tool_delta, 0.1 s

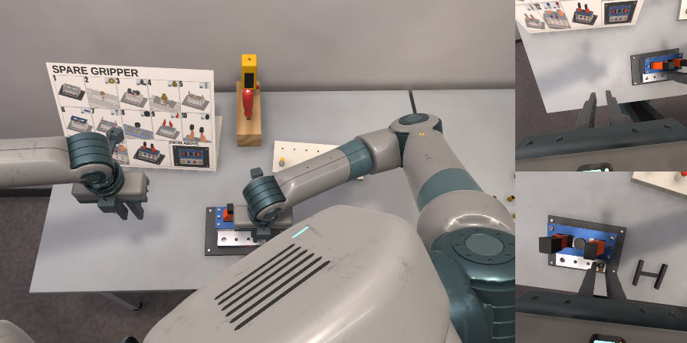R 19 994 308, 0 100 0, 100 0 3, 21. L -270 843 314, 0 100 1, 100 0 2, 23. Base. Camera 1053, 1 90 44, 100 -1 0

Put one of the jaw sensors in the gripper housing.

R500500500 L500500500500500500500 B500500500
